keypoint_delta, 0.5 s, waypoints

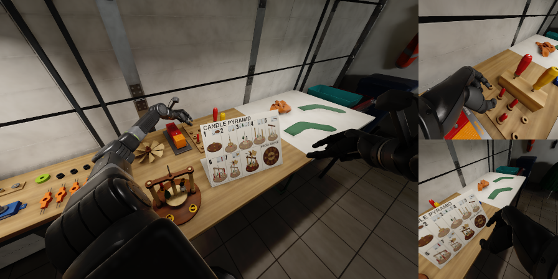R 291 270 279, -46 77 45, 70 0 71, 21, tips 15 21 124, 15 72 126, 6 44 75, -10 40 66, -21 39 59. L -116 464 731, 68 74 2, 4 -1 -100, 19, tips 15 -23 124, 15 -71 126, 6 -43 74, -10 -41 66, -21 -39 59. Base. Head 44 39. Camera 604, 0 64 77, 100 1 0

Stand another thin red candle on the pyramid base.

R501500500496500497502500504t500500500i500500500m500500500r500500500l500500500 L542536515504499522497499513t500500500i500500500m500500500r500500500l500500500 B500500500
